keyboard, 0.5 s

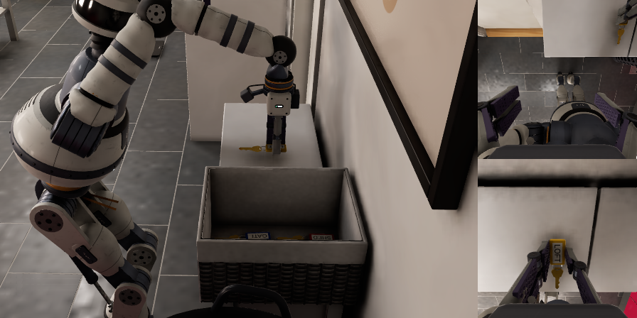R 91 679 1100, 0 100 0, -2 0 -100, 27. L -96 477 1339, 0 100 0, -2 0 -100, 120. Camera 725, 0 55 83, 100 0 0

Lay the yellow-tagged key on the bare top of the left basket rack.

R> a3 f21 w11 z12
